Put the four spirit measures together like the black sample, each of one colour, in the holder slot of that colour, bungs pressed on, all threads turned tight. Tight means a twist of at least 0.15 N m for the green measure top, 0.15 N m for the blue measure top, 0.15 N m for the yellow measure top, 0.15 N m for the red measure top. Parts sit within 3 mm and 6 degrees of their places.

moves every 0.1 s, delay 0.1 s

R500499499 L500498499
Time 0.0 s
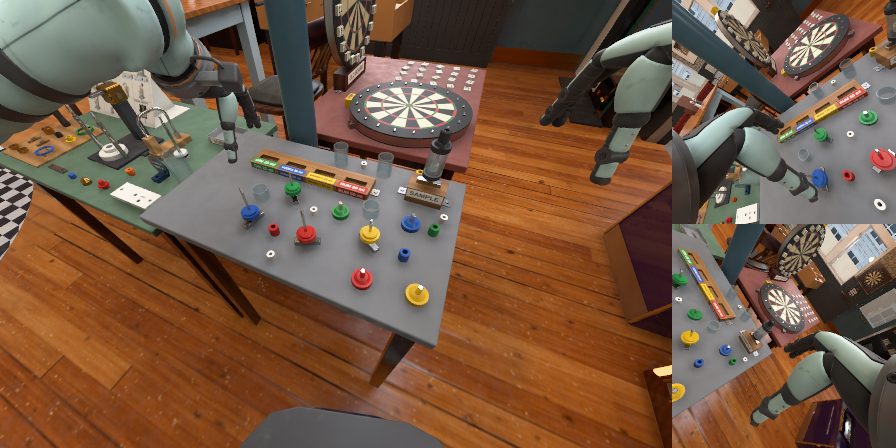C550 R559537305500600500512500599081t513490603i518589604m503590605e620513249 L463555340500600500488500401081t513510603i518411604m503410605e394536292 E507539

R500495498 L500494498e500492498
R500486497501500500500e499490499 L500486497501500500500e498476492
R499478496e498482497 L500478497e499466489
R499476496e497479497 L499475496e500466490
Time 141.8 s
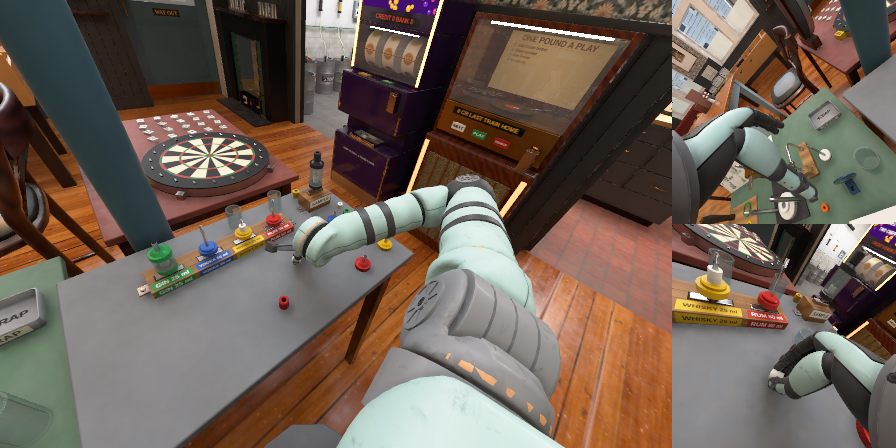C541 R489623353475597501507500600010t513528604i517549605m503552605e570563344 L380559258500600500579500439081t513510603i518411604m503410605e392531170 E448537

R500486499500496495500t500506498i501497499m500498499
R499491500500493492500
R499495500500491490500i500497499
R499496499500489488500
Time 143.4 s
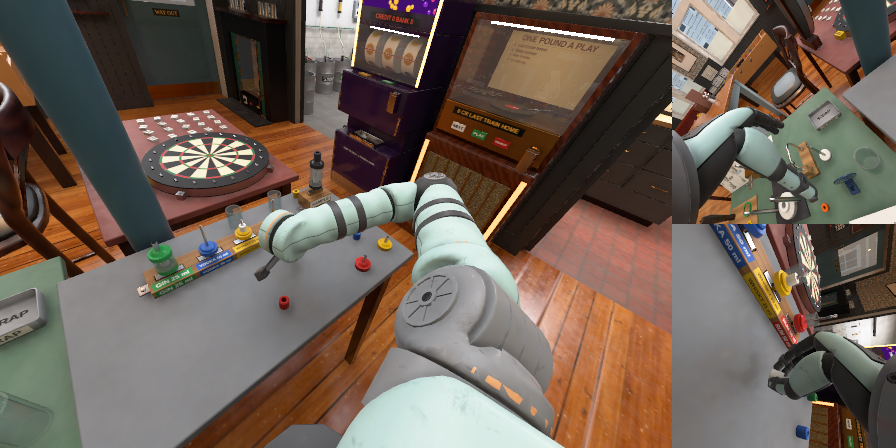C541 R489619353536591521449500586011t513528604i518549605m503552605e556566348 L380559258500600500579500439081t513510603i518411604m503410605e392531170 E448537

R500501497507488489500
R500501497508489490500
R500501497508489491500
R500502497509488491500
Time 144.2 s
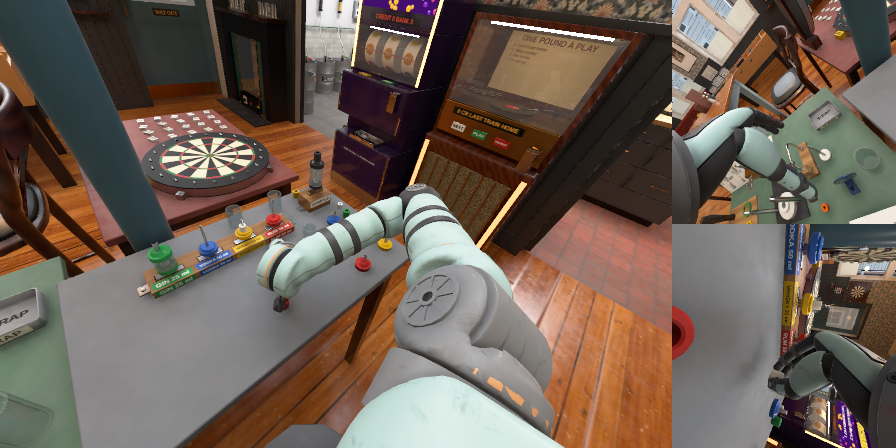C541 R489620353546568557422500562011t513527604i517549605m504552605e551573348 L380559258500600500579500439081t513510603i518411604m503410605e392531170 E448537

R500503498505494496500t500507498
R500503498504495497500
R501502499503497498500
hold
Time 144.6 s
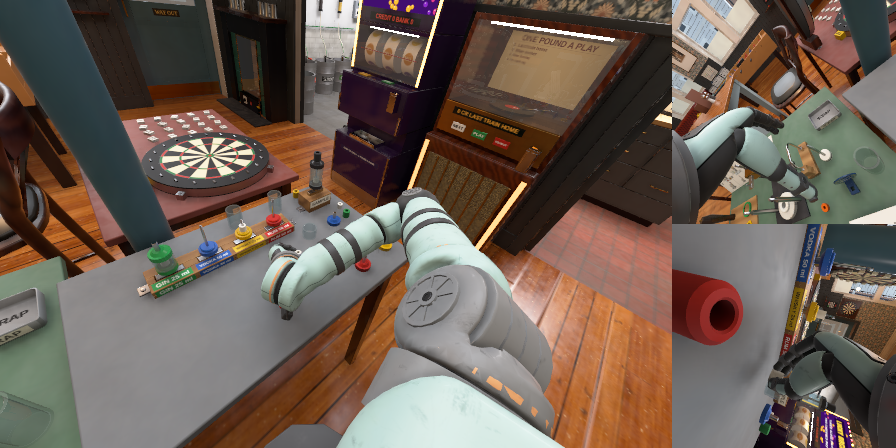C541 R489622353544560566417501555011t513527604i517549605m504552605e551575348 L380559258500600500579500439081t513510603i518411604m503410605e392531170 E448537

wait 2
R501499499
R501501499
R501503500
R501503500
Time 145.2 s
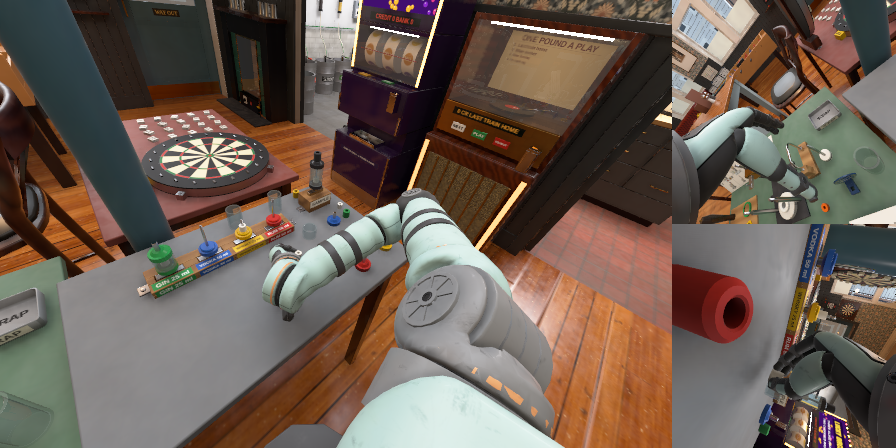C541 R489623353544560567417500555011t513527604i517549605m504552605e551576347 L380559258500600500579500439081t513510603i518411604m503410605e392531170 E448537

R500503499
R500503499
R501502499
R501502499
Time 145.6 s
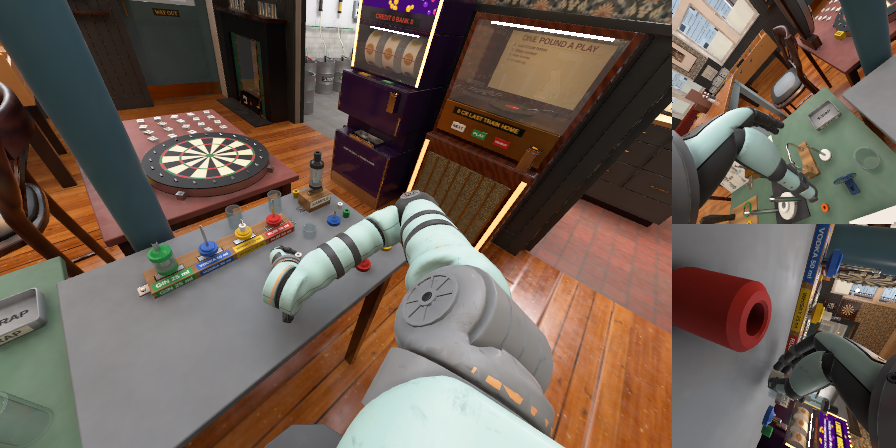C541 R489625353544560567417500555011t513527604i517549605m504552605e551577347 L380559258500600500579500439081t513510603i518411604m503410605e392531170 E448537

R500502499
hold
hold
R501498499
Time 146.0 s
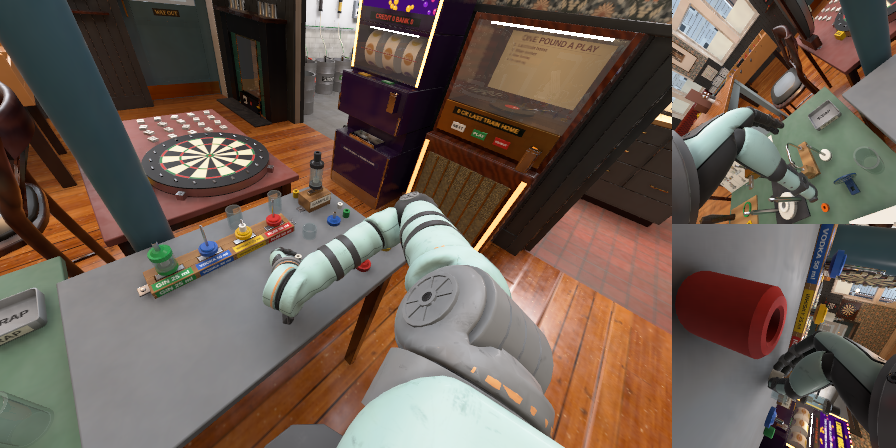C541 R489626353544560567417500555011t513527604i517549605m504552605e551577347 L380559258500600500579500439081t513510603i518411604m503410605e392531170 E448537

hold
Rt500503499i500499500m500498499
Rt501500500i500499500m500499500
Rt500499500i500501500m500501500
Rt500498500i500502500m500502500
Rt499498500i500503500m500503500
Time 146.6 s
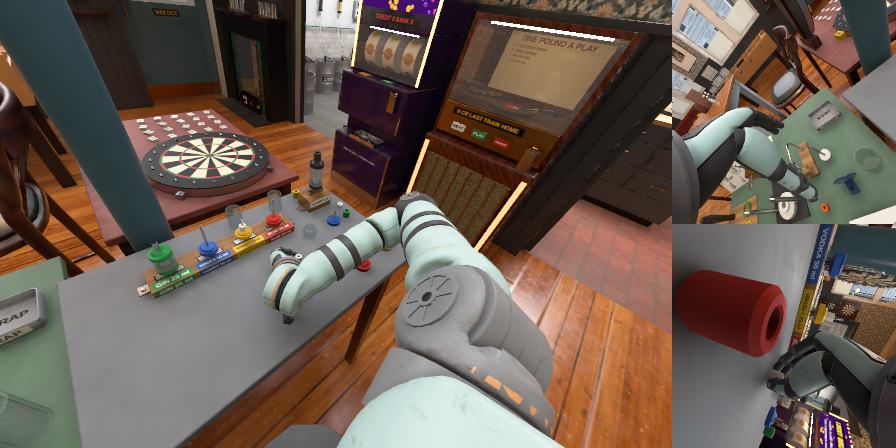C541 R489626353544560567417500555012t513526604i518549605m504552605e551577347 L380559258500600500579500439081t513510603i518411604m503410605e392531170 E448537

Rt500497500i500503500m500503500
Rt500496500i500506500m500504500
hold
Ri500504500
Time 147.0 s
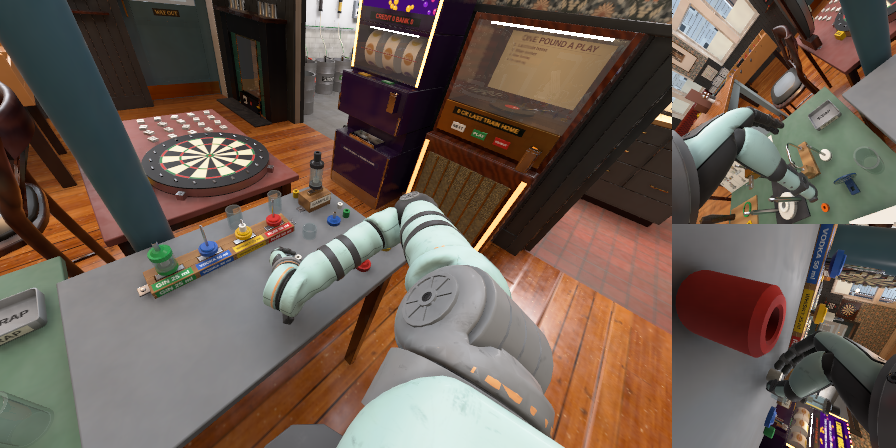C541 R489626353544560567417500555019t513523604i518553605m504556605e551577347 L380559258500600500579500439081t513510603i518411604m503410605e392531170 E448537

hold
Ri500501500
R501498499
R501495499
R501489499
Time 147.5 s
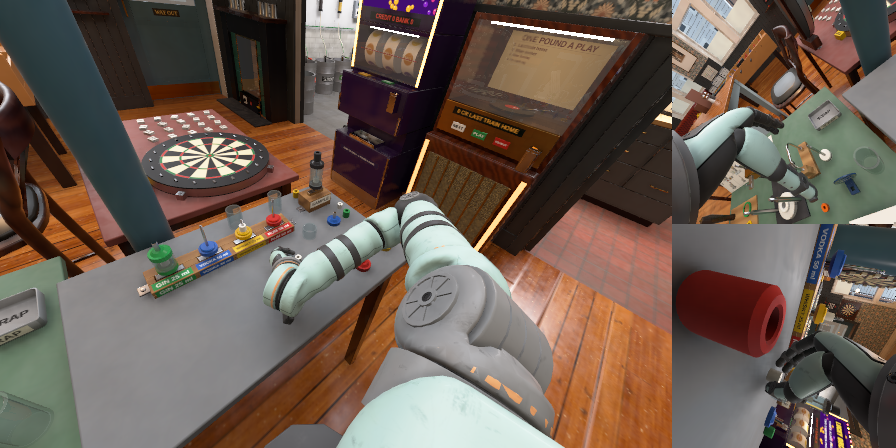C541 R489626353544560567417500555024t513521604i518557605m504558605e551577347 L380559258500600500579500439081t513510603i518411604m503410605e392531170 E448537

R500484499500501501500
R500482499499502501500e500490504
R501483500497504502500
R501488500495507504500
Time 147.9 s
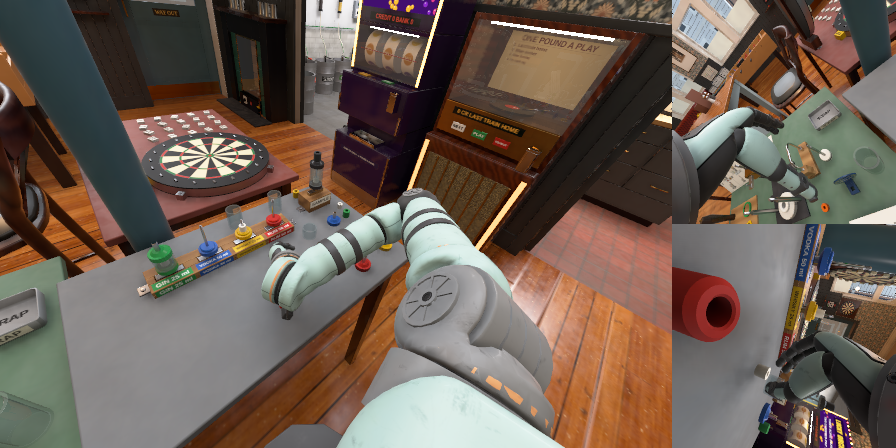C541 R489620353545561565417500556024t513521604i518557605m504558605e551574348 L380559258500600500579500439081t513510603i518411604m503410605e392531170 E448537

R500492501493510506500
R500494501491512507500
R501494501491513508500
R501494501492513509500
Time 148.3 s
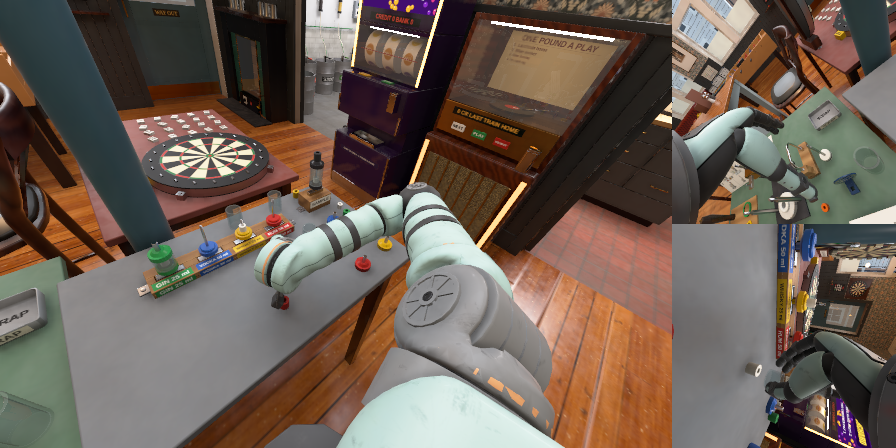C541 R489617353547571552426500567024t513521604i518557605m504558605e551572348 L380559258500600500579500439081t513510603i518411604m503410605e392531170 E448537

R501495501493513509500
R501495501493513509500
R502496500493513510500
R502496500493513510500
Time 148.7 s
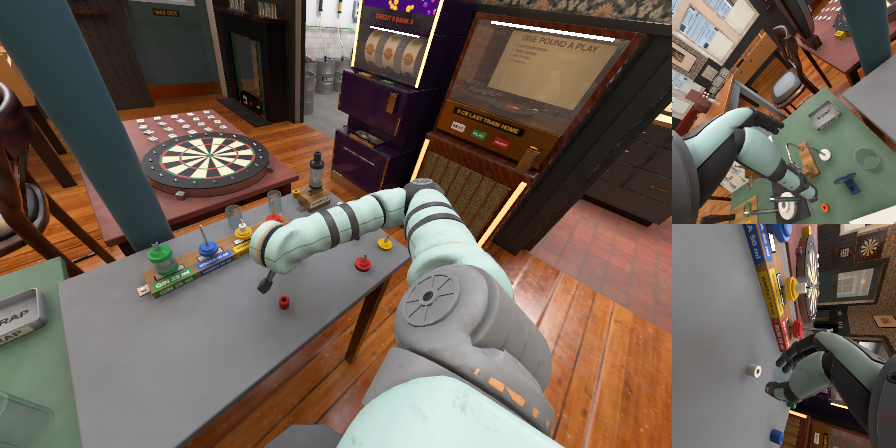C541 R489616353545583533441500581024t513521604i518557605m504558605e552570349 L380559258500600500579500439081t513510603i518411604m503410605e392531170 E448537

R502496501494513510500
R502497501495513511500
R502497501496512511500
R502498500496512511500
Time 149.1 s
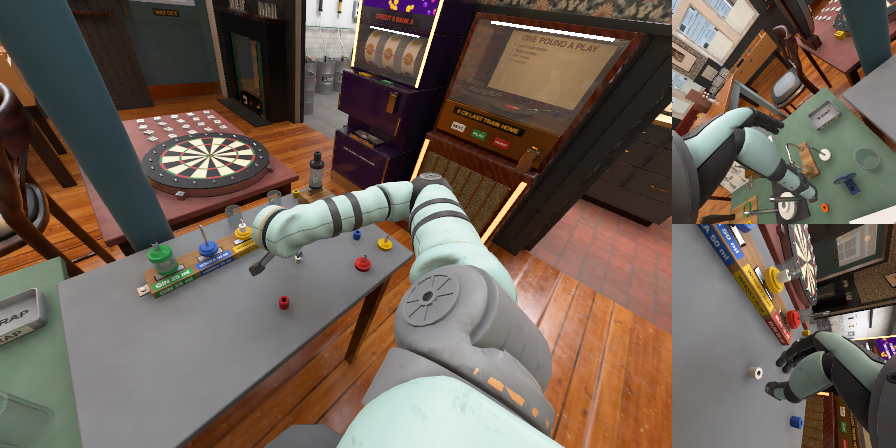C541 R489615353536592516459500591024t513521604i518557605m504558605e554567349 L380559258500600500579500439081t513510603i518411604m503410605e392531170 E448537

R502498500496513512500
R502498500497513512500
R503499500498513512500
R503499500498512512500
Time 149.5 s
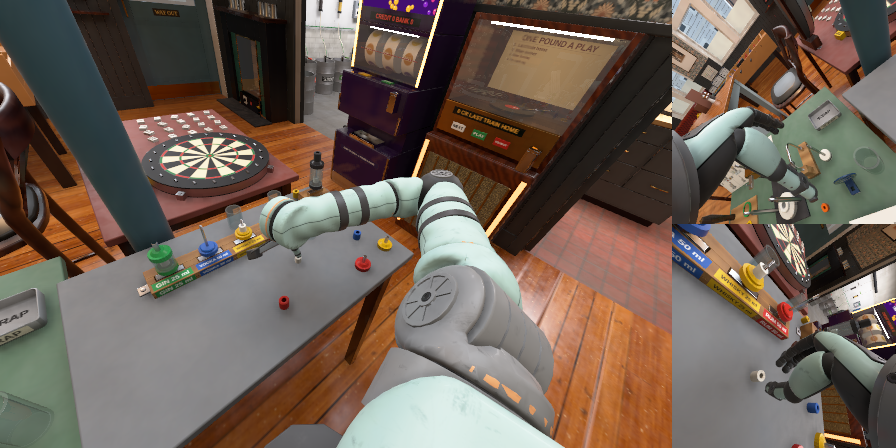C541 R489615353521598505477500597024t513521604i518557605m504558605e558564348 L380559258500600500579500439081t513510603i518411604m503410605e392531170 E448537

R502500499498511510500
R502500499499510509500
R502501499500508507500
R501502499500505505500
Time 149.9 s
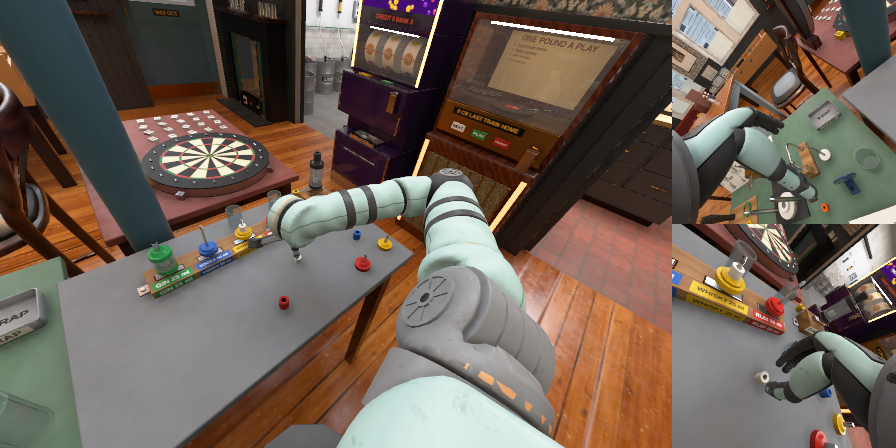C541 R490616353505600500495500600024t513521604i518557605m504558605e561563347 L380559258500600500579500439081t513510603i518411604m503410605e392531170 E448537

R501502499500503503500
hold
hold
hold
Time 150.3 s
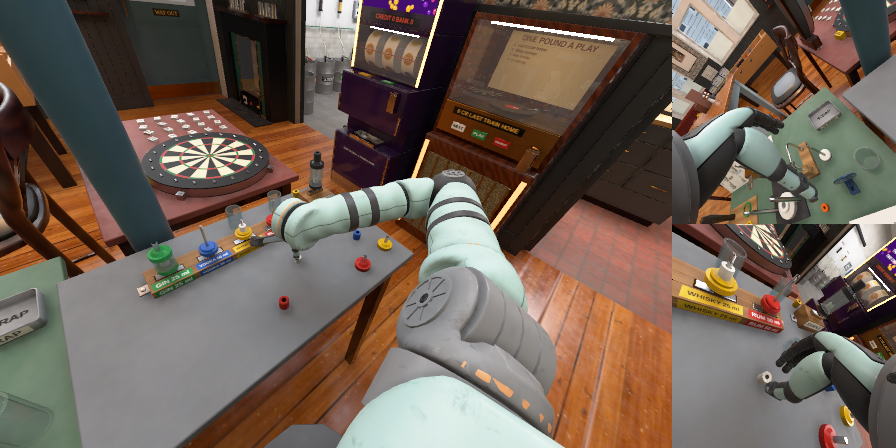C541 R490617353500600500500500600024t513521604i518557605m504558605e562563347 L380559258500600500579500439081t513510603i518411604m503410605e392531170 E448537

R500503501
R501508503
R501512503
R501514501
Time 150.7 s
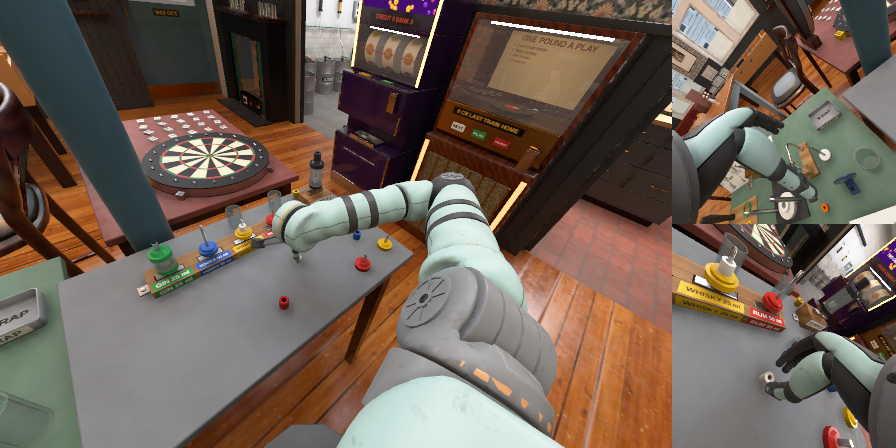C541 R490620354500600500500500600024t513521604i518557605m504558605e563565347 L380559258500600500579500439081t513510603i518411604m503410605e392531170 E448537

R500512500
R500508499
R501504499
R501500499
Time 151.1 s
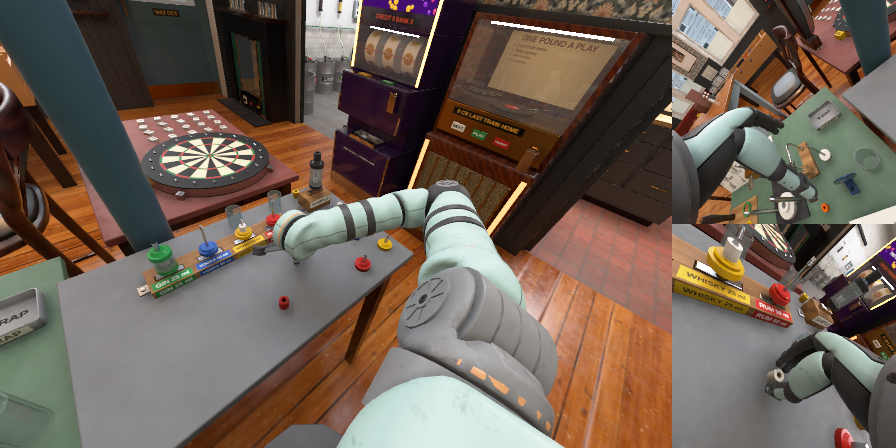C541 R490625355500600500500500600024t513521604i518557605m504558605e562568346 L380559258500600500579500439081t513510603i518411604m503410605e392531170 E448537

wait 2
Rt500503500i500498500m500497500
Rt500505500i500496500m500495500
hold
Rt500504500i500496500m500495500
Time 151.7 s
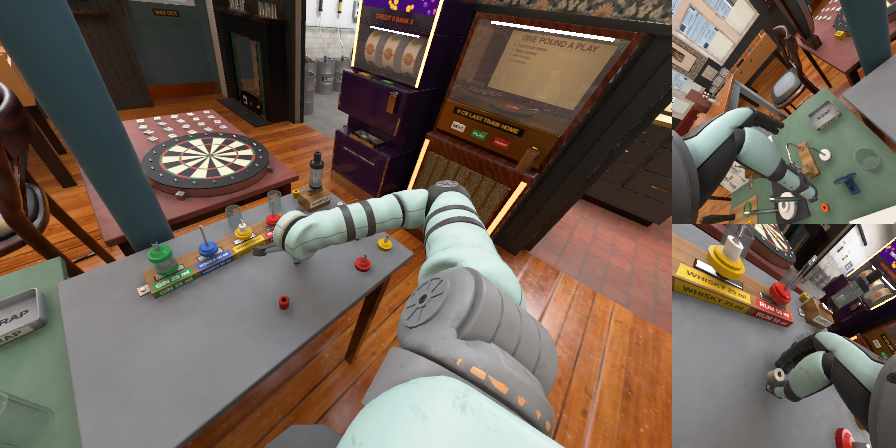C541 R490625355500600500500500600018t513524604i518555605m504555605e562569346 L380559258500600500579500439081t513510603i518411604m503410605e392531170 E448537

Rt500504500i500496500m500495500
Rt500504500i500496500m500495500
Rt500499500i500501500m500495500
Rt500502499i500499499m500499499
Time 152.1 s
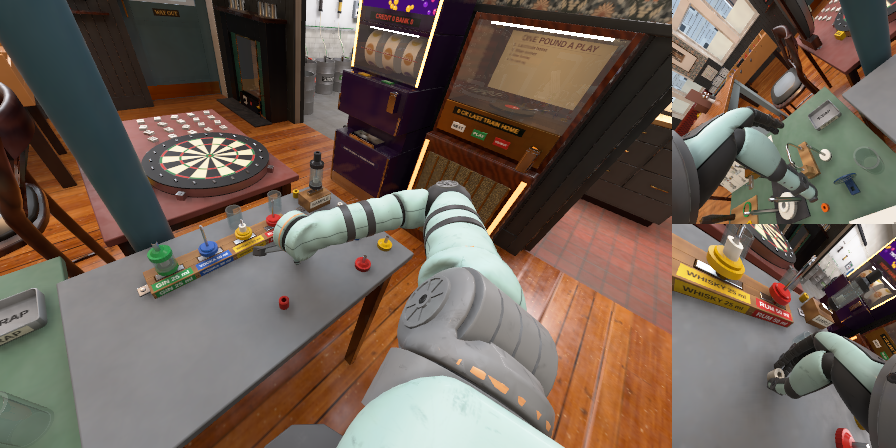C541 R490625355500600500500500600012t513527605i518552605m504550606e562569346 L380559258500600500579500439081t513510603i518411604m503410605e392531170 E448537

Rt500507498i500496499m500499499
Rt500510498i500495499
Rt500506499i500497500
R501499499i500497499m500498499
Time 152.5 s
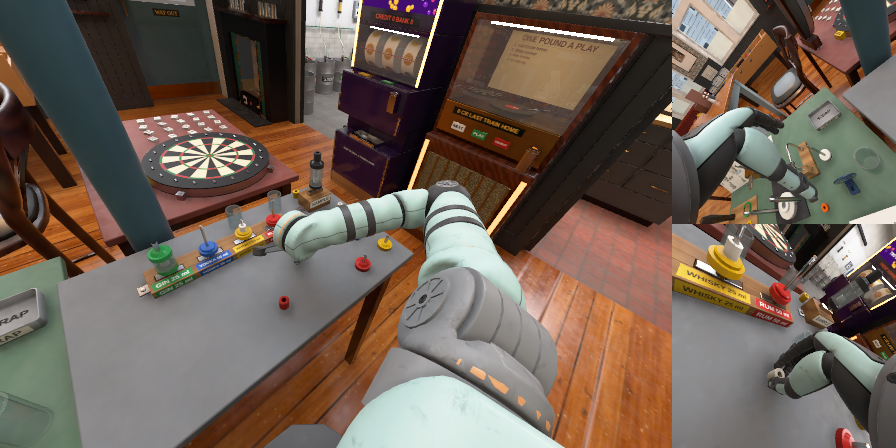C541 R490625355500600500500500600010t513528604i518551605m504550605e562569346 L380559258500600500579500439081t513510603i518411604m503410605e392531170 E448537

Rt501506498i499496499
R500500499i499495498m500497499
R500499500t501508498i499494499m500496499
R500494499i500494498
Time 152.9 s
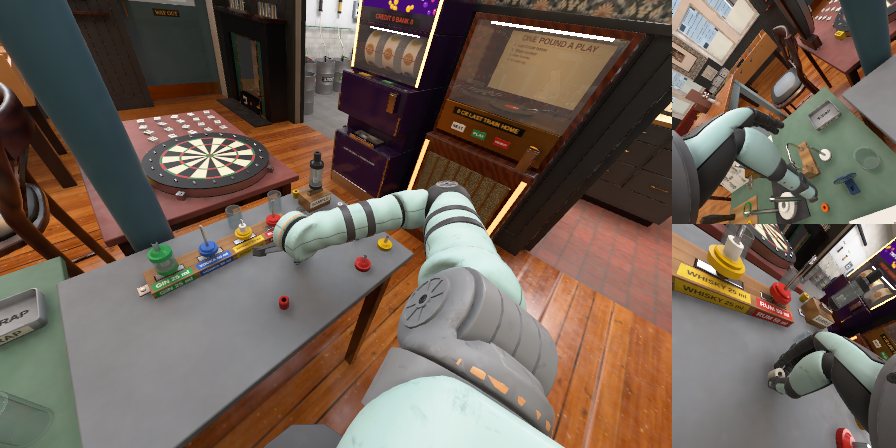C541 R490626355500600500500500600010t513528604i517551605m504550605e562569346 L380559258500600500579500439081t513510603i518411604m503410605e392531170 E448537

R498488499t500509497i500494498
R489483499500498500500t500510497
R479480498500496500500
R470477497500494500500
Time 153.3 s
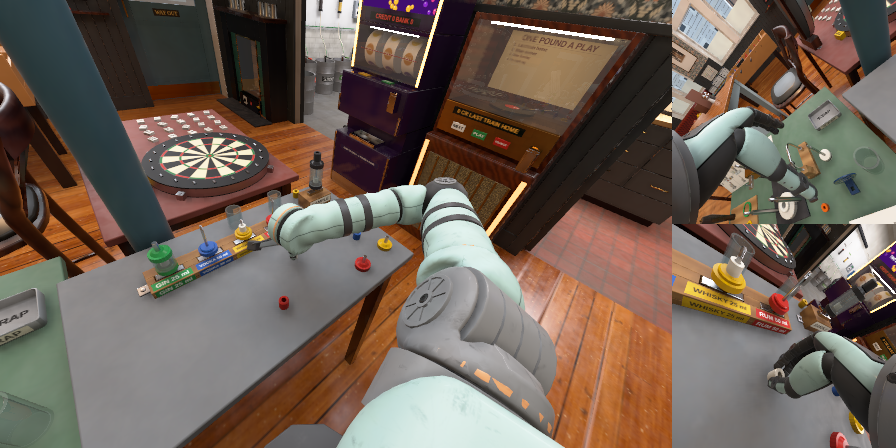C541 R486620355500600500498500600009t513528604i518551605m503549605e561567347 L380559258500600500579500439081t513510603i518411604m503410605e392531170 E448537

R464473497500493500500
R460472496500493500500
R457472496500492501500t500511497i500493498m500496498
R457472496501491501500
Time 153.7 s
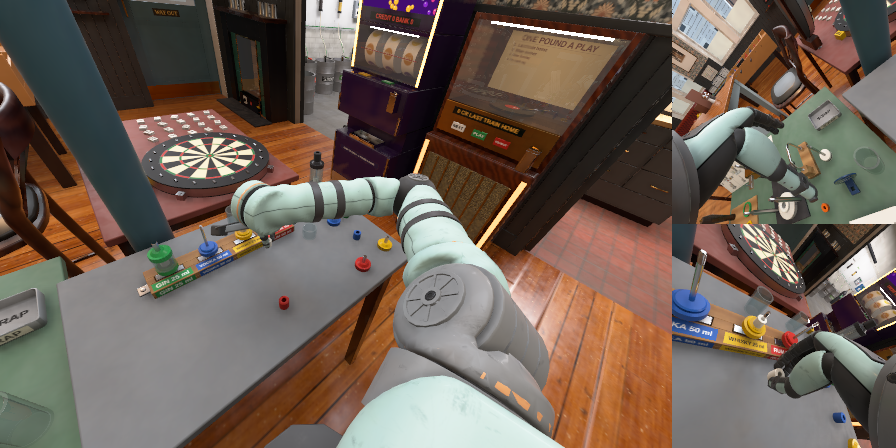C541 R470609354501600500487501599009t513528604i518551605m503549605e547569350 L380559258500600500579500439081t513510603i518411604m503410605e392531170 E448537

R457473496501491501500
R457475496500492501500
R459477496500492501500
R464480496500493501500e466503494
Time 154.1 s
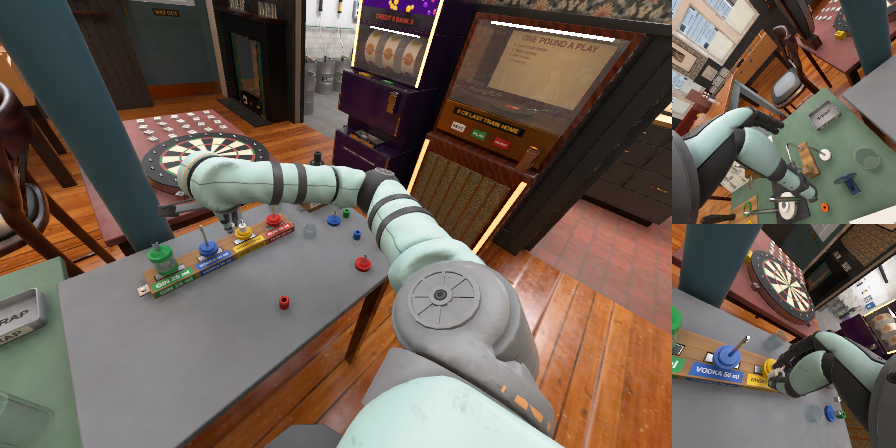C541 R450598352500600500475500597008t513529604i518550605m503549605e529568350 L380559257500600500579500439081t513510603i518411604m503410605e392531170 E448537

R471485497500494501500
R480491498501496501500
R487495499501497501500
R494498499
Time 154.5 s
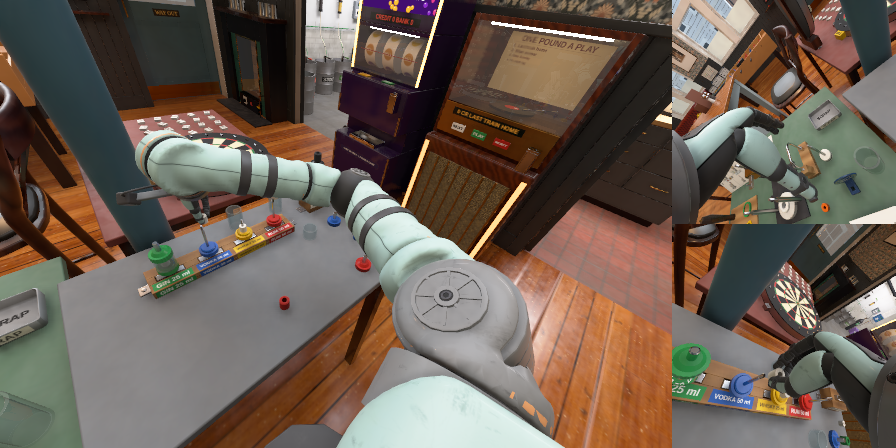C541 R438594351500600500467500594008t513529604i518550605m503549605e517568348 L380559258500600500579500439081t513510603i518411604m503410605e392531170 E448537

hold
hold
hold
hold
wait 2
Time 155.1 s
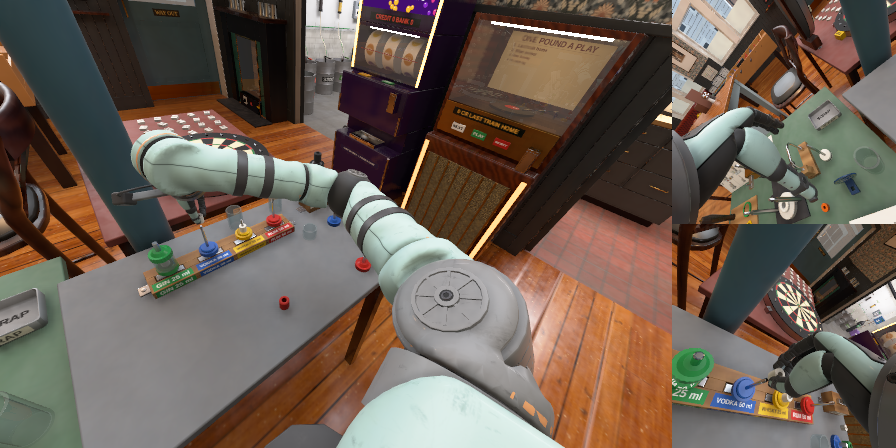C541 R437594351500600500466500594008t513529604i519550605m503549605e516569348 L380559257500600500579500439081t513510603i518411604m503410605e392531170 E448537

R501498500
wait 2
R501501498501500500500
R501503498
R501504498501500500500
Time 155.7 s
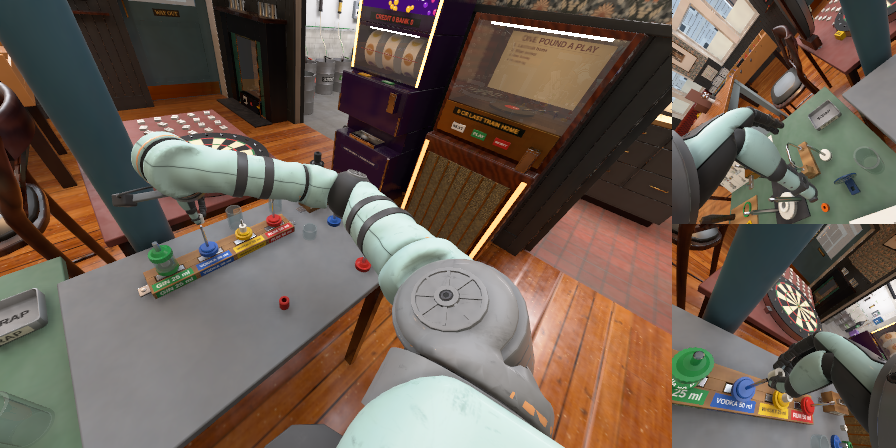C541 R437594351500600501466499594008t513529604i519550605m503549605e516569348 L380559258500600500579500439081t513510603i518411604m503410605e392531170 E448537

R501504498
R501504499
R501505499
R501508499
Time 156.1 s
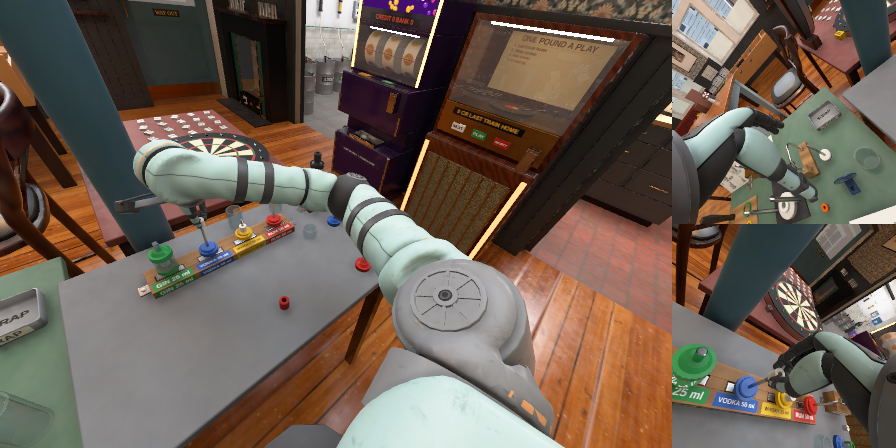C541 R437597351500600502466498594008t513529604i519550605m503549605e516570347 L380559258500600500579500439081t513510603i518411604m503410605e392531170 E448537

R501511499
R502516499
R502521499
R501521500i498493497
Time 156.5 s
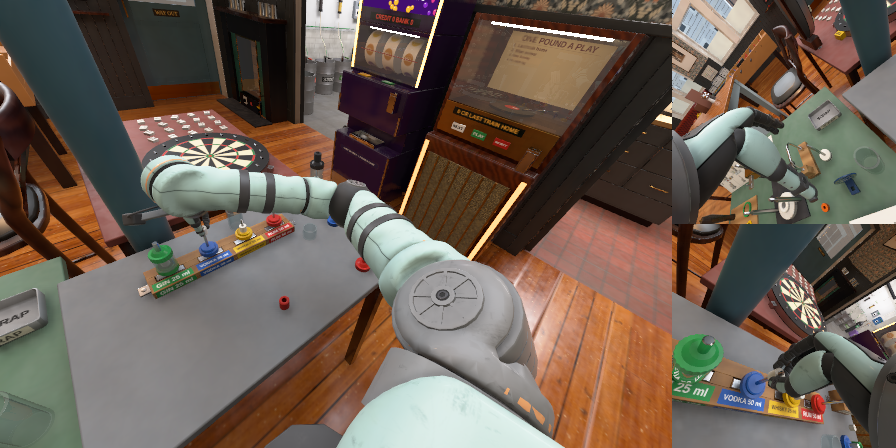C541 R437603351500600501466499594008t513529604i519550605m503549605e517574347 L380559258500600500579500439081t513510603i518411604m503410605e392531170 E448537

R501519500
R501515499
R501510499
R501504499
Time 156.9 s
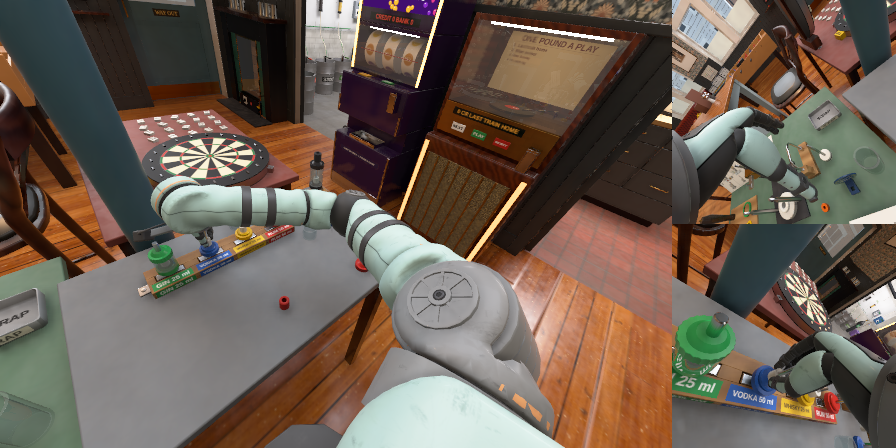C541 R437612351500600501466499594009t513529605i517550605m503549605e518578345 L380559257500600500579500439081t513510603i518411604m503410605e392531170 E448537

hold
R501499499
hold
Rt500507498i500495499m501497499
Rt500503499i500498499m500499499
Rt500499500i500501500m500501500
Rt500499500i500501500m500501500
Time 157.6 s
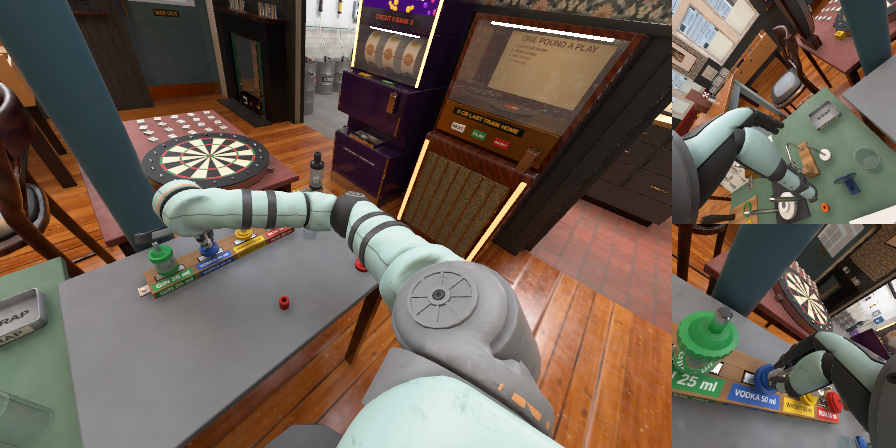C541 R437613351500600501466499594009t513528605i517551605m503549605e518579345 L380559258500600500579500439081t513510603i518411604m503410605e392531170 E448537

Rt500498500i500502500m500502500
Rt500498500i500502500m500503500
Rt500494500i500506500m500507500
Ri500507500m500507500
Ri500504500
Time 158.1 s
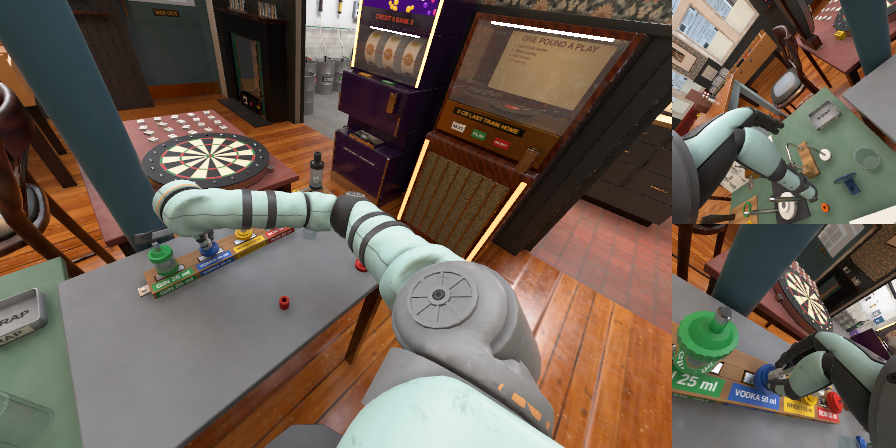C541 R437613351500600501466499594019t513524605i517556605m503555605e518579345 L380559258500600500579500439081t513510603i518411604m503410605e392531170 E448537

Ri500501500m501502500
hold
R501497500
R501496500
R501492499
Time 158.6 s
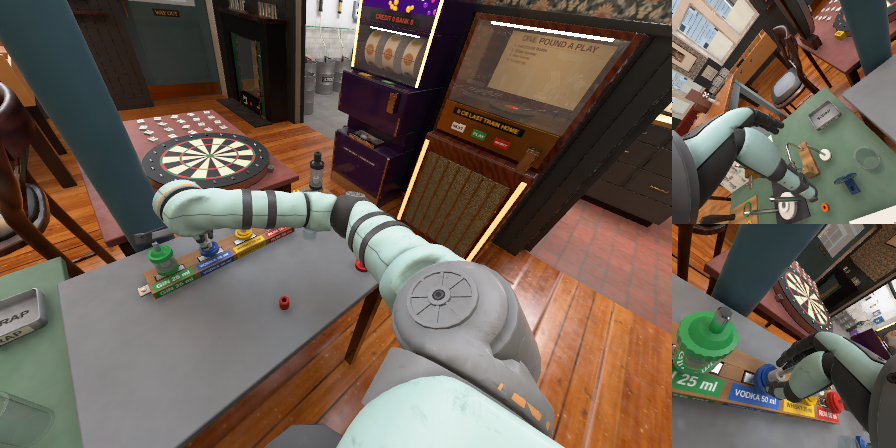C541 R437613351500600501466499594025t513521605i517558605m504558605e518579345 L380559258500600500579500439081t513510603i518411604m503410605e392531170 E448537

R501486499
R501478499
R502470500
R506462504500502500500
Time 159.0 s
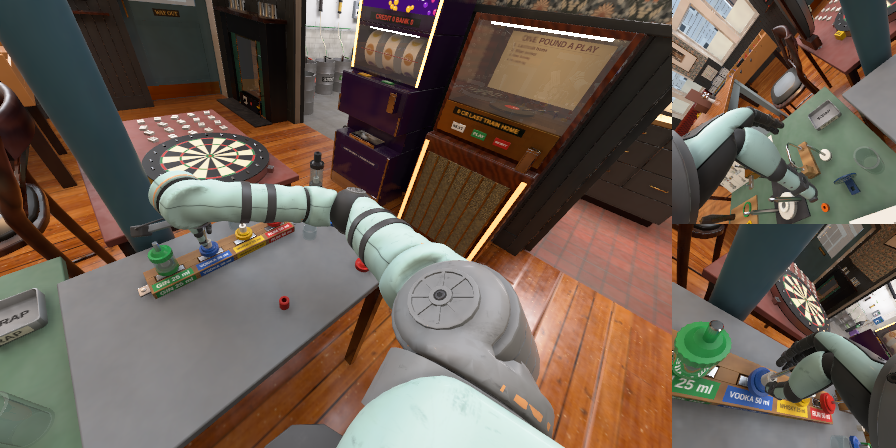C541 R437607351499600501466498594025t513521605i517558605m504558605e518576346 L380559257500600500579500439081t513510603i518411604m503410605e392531170 E448537

R512457508500503500500
R519457514500504499500
R526461520500506499500
R532468524500508500500
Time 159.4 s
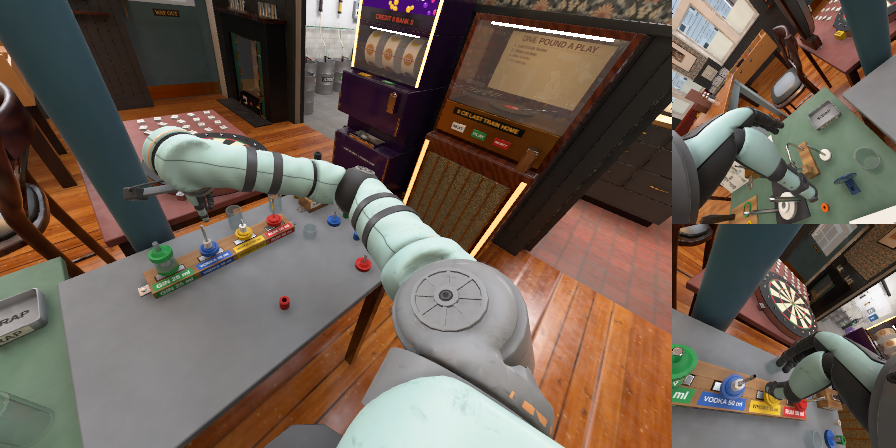C541 R442590355500600502470498595025t513521605i517558605m504558605e520565349 L380559258500600500579500439081t513510603i518411604m503410605e392531170 E448537

R537475527500509500500e527484505
R539481529499510500500e528489503
R540487530499510499500
R540491531500510499500
